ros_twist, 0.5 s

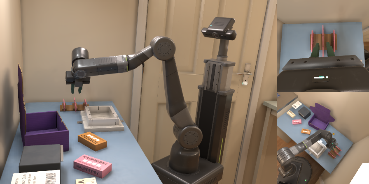R 384 -470 106, -24 -51 -83, -91 42 0, 24. Base. Camera 1125 685 487, -69 -67 -26, -71 70 7

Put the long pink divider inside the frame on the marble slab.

twist: {linear: {x: -0.003, y: -0.020, z: -0.008}, angular: {x: 0.01, y: 0.01, z: -0.11}}
gripper: {position: 0.024}
cmd_vel: {linear: {x: 0.000, y: 0.000}, angular: {z: 0.000}}
